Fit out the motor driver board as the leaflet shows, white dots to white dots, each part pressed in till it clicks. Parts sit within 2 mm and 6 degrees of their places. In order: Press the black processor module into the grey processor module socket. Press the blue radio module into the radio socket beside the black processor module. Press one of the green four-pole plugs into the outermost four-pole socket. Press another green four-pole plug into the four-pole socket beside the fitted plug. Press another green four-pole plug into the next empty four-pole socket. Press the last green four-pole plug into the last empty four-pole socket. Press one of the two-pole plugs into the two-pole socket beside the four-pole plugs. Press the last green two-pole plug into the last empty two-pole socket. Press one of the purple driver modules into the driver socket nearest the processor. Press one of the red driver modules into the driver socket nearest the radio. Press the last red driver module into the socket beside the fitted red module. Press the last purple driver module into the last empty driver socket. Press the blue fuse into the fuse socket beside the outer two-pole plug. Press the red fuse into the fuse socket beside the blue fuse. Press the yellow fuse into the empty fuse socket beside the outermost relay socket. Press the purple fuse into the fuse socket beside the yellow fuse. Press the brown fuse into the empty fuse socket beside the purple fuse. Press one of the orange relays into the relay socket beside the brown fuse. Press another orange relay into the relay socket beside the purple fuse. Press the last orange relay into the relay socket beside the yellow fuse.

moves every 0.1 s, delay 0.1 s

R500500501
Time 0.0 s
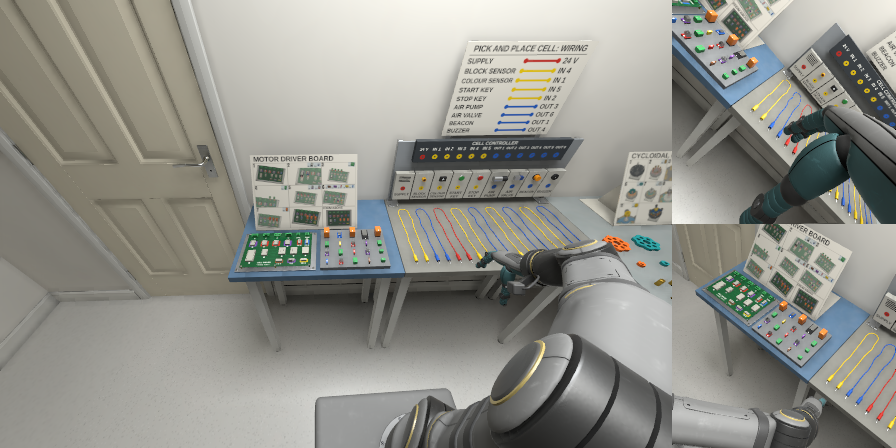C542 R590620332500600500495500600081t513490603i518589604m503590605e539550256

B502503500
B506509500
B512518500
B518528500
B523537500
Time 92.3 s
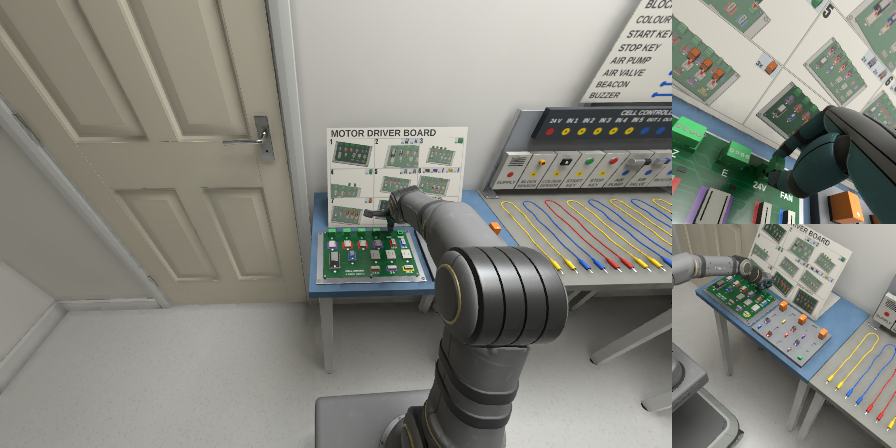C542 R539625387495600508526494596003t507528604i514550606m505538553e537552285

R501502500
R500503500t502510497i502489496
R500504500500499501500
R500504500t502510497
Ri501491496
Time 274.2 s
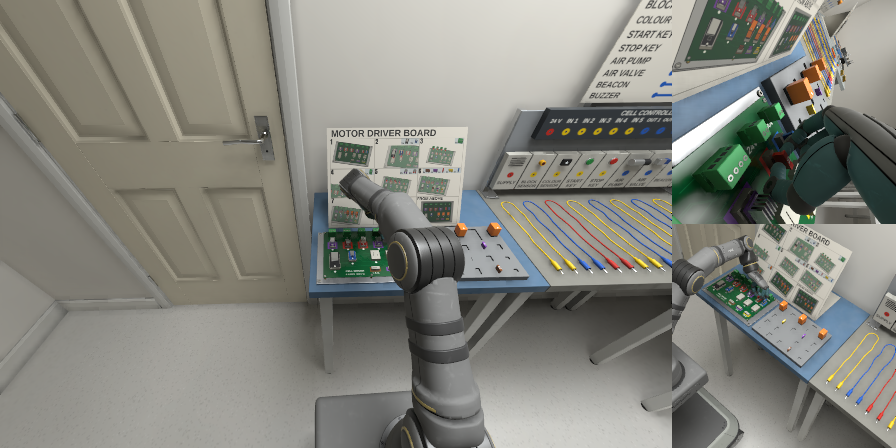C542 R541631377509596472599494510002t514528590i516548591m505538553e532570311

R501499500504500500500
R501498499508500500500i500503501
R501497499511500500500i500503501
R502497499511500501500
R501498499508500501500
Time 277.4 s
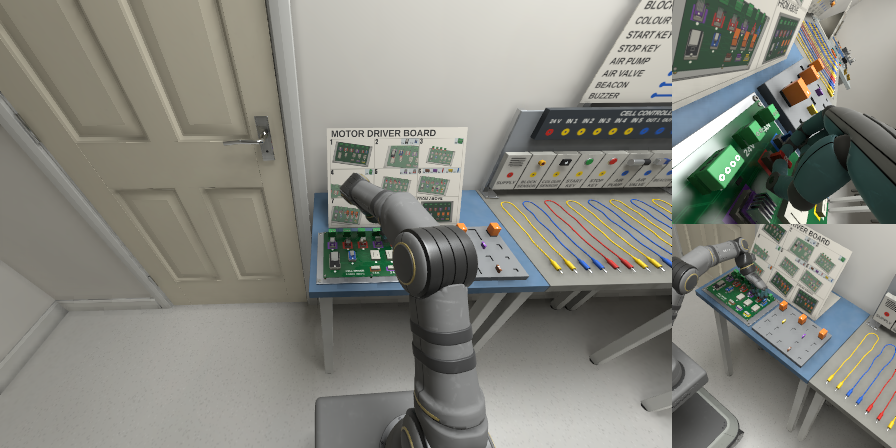C542 R540632373509599486599493509000t514532590i516545592m505537553e531566302

R500501500t501506497i501494497
R500500500t500499500i500501500
Rt500498500
R500499500t500497500i500502500
R500496500i500502500
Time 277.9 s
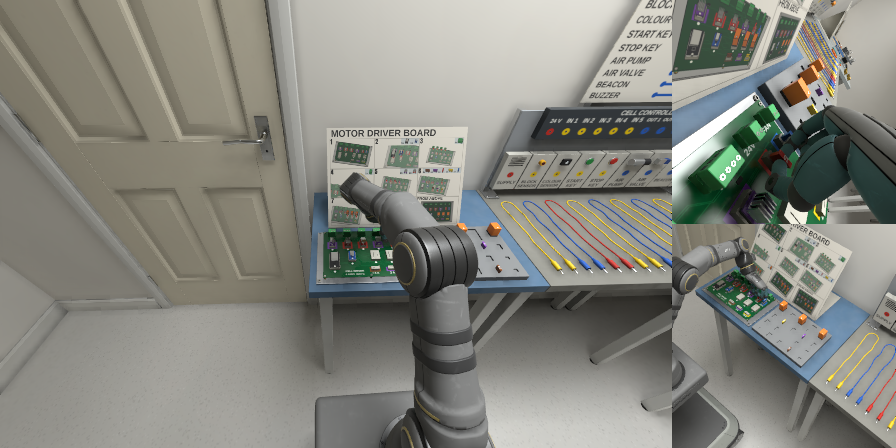C542 R541631377508599485599493510000t515531590i516546592m505537553e532565306

R501493500i500502500
R501491500i500502500
R501490500t500499500i499503500
Rt500497500i499505500m500499504
R500495501m500500505
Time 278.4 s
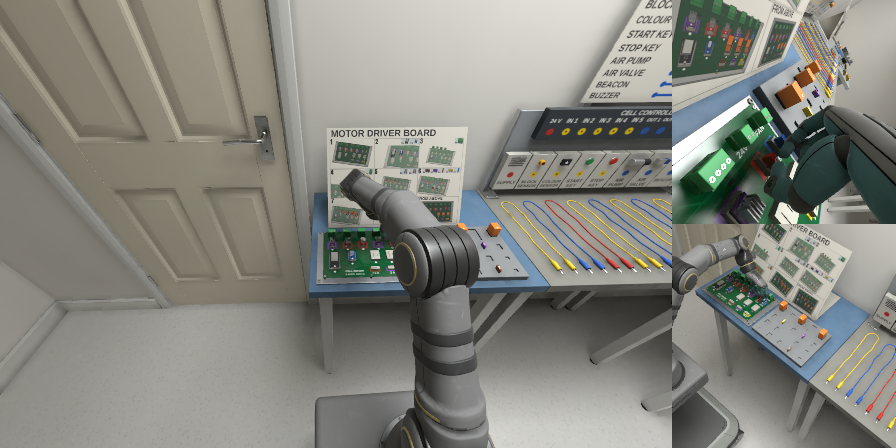C542 R541627377508599485599493510003t514529590i515550592m505537554e532565305

Rm500500506
Rm500500505
Rt500499500m500500504
Rm500500503
hold
hold
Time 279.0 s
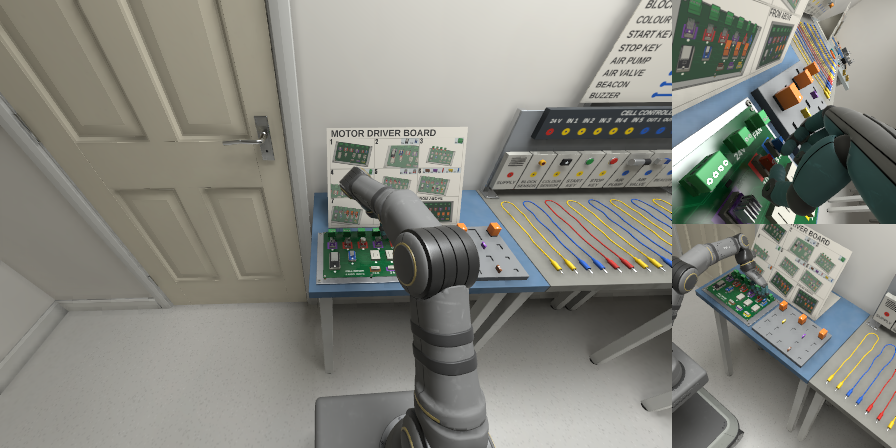C542 R541627377508599485599493510007t514526590i515553592m506537562e532565305

R502495499
R505490499501500500500
R517485498502501501500
R532484497504501502500
R549486495506502503500
R561490493507503504500
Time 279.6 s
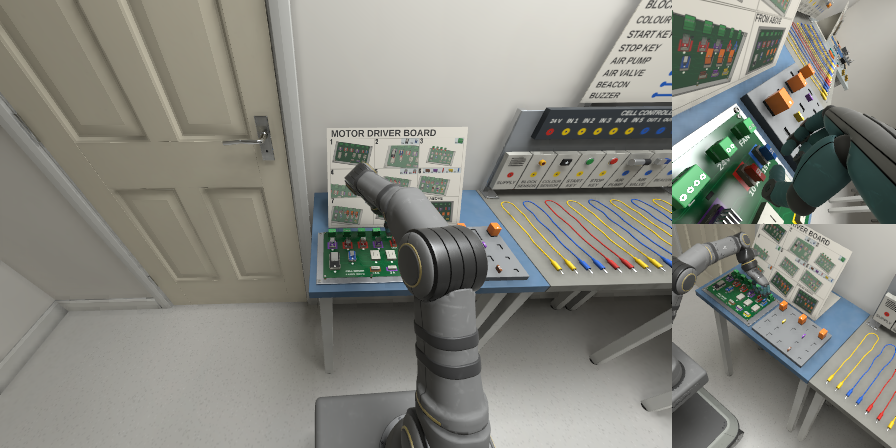C542 R548622376507599488599494509007t514526590i515553592m506537562e535561301

R568495492507503504500e523488481
R569500493507503504500e523491484
R562506493507502503500
R552510494506502502500
R534513496
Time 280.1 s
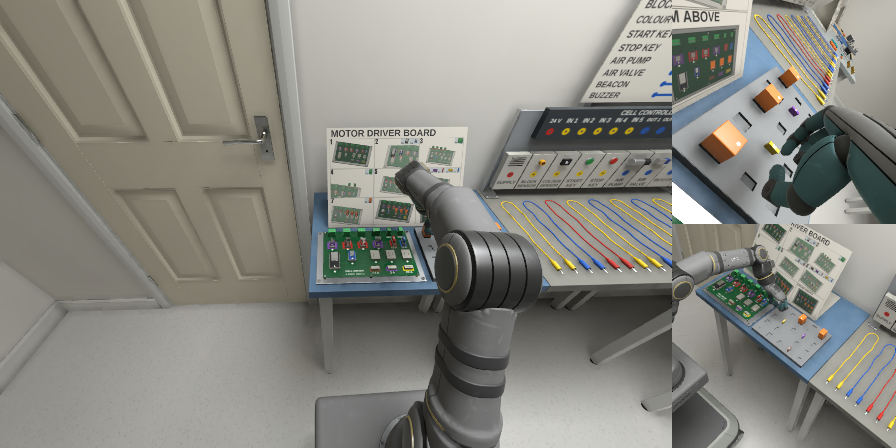C542 R572621374501600497600499505007t514526590i515553592m506537562e543558295

R517514498502501501500
R505511500
hold
hold
hold
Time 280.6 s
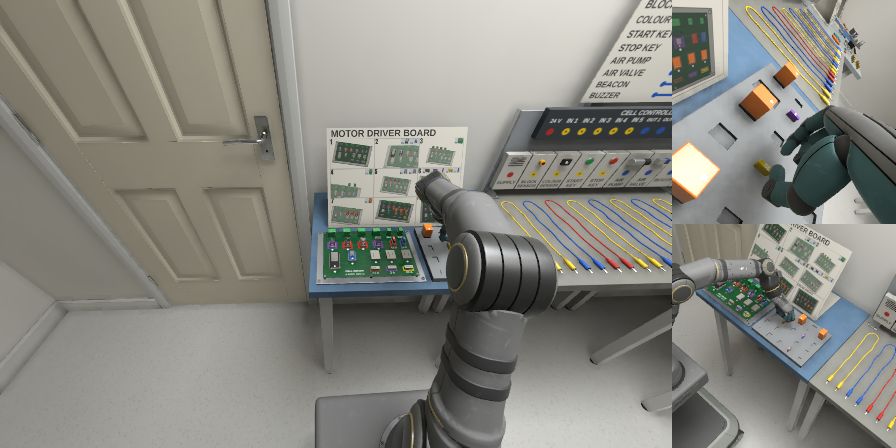C542 R580626373500600500600500503007t514526590i515553592m506537562e545558295

hold
R500505500
R500510500
R500514501
R500514501
R500512501
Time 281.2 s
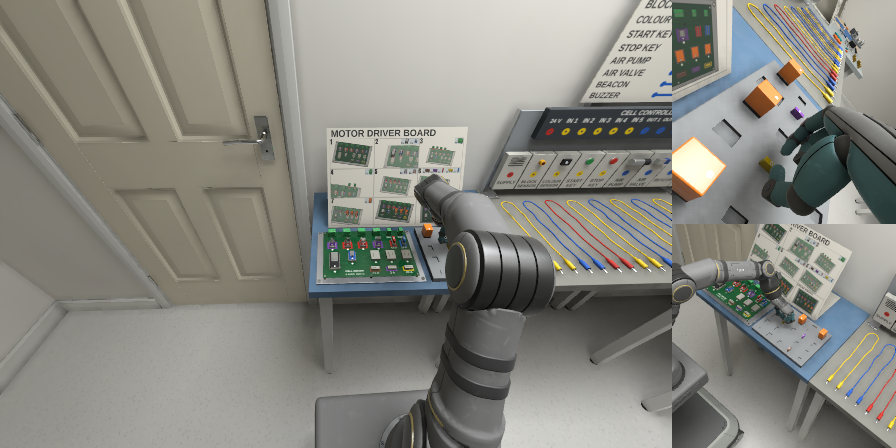C542 R580629373500600500600500503007t514526590i515553592m506537562e545558295

R501508500
R501504500
hold
R500501500
hold
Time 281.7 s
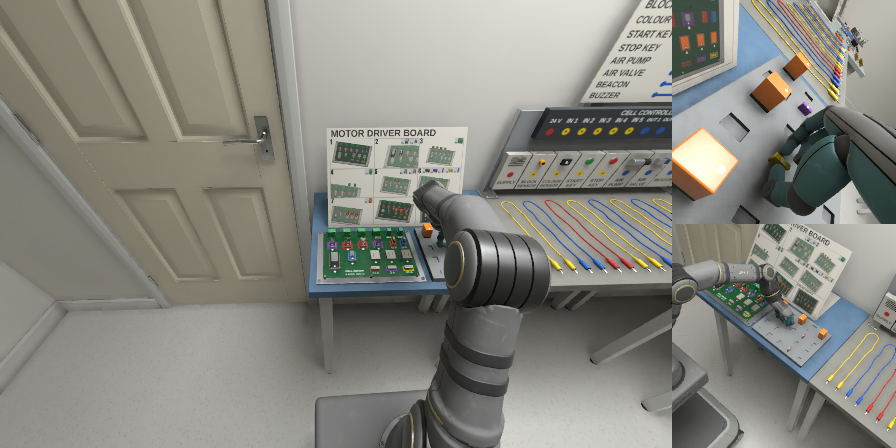C542 R580632374500600500600500503007t514526590i515553592m506537562e545559296

R500500500
hold
Rt500505500i500495500
hold
Ri500495500
Ri501495500
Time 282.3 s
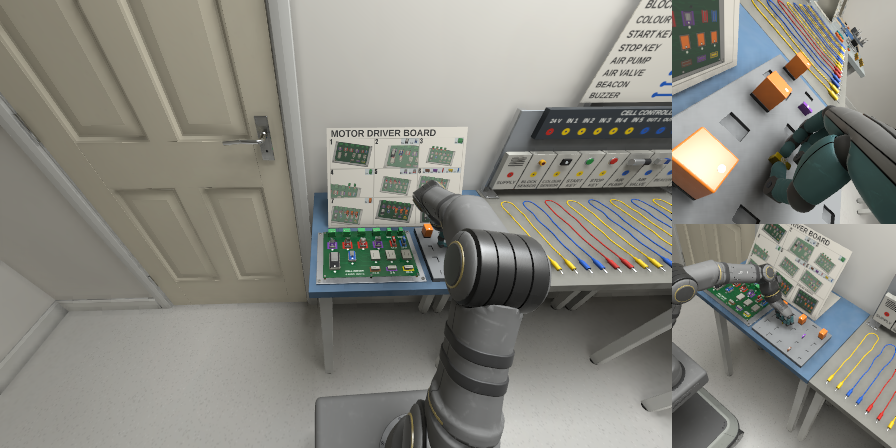C542 R580632373500600500600500503001t514530590i515549592m506537562e545559296

Rt500502500i501495500
Rt500502500i501495499
Rt500500499i500499498
Rt501502498i501497497m500500499
Rt501505497i501495497m500500497
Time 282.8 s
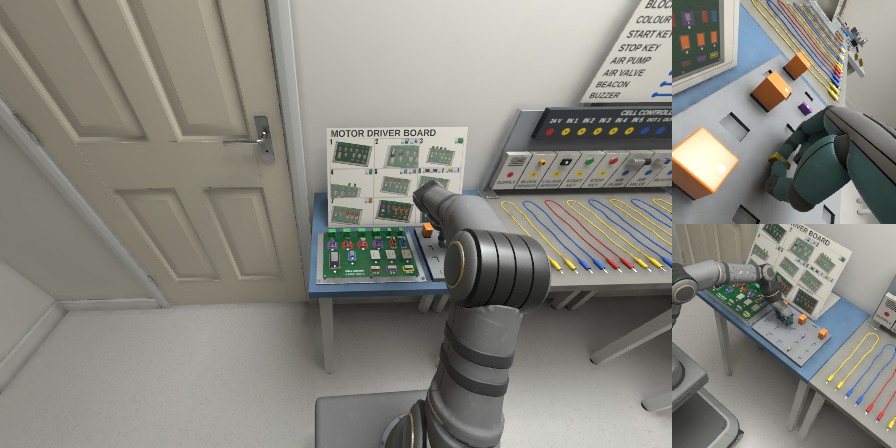C542 R580632373500600500600500503000t514530591i516546592m506537562e545559296

Rt501505497
Rt501506498m500500497
Ri501495498m500500497
hold
Ri501494497m500500497
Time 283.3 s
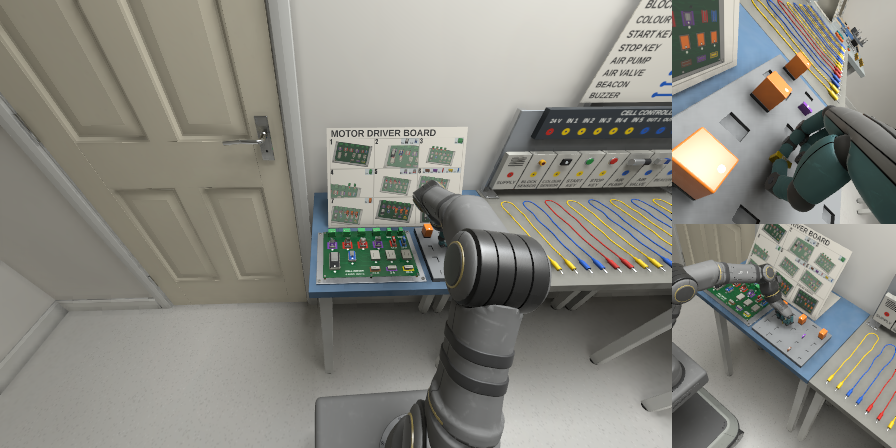C542 R580632373500600500600500503000t515532590i517545592m506537558e545559296

hold
hold
R500495500m500500498
R500490500500499500500
R499485499500495499500
R497483498500490499500m500501498
